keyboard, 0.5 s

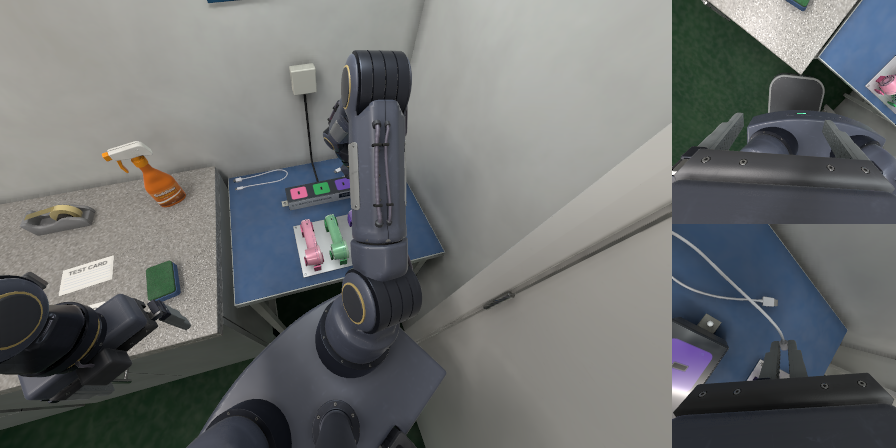R 123 647 542, 51 84 -15, 72 -52 -45, 11. L -286 427 40, 0 100 0, 69 0 72, 110. Base. Head -45 58. Camera 736, 0 85 53, 100 0 0

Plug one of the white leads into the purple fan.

R> a38 r19 s42 i25 e20 l7 x11
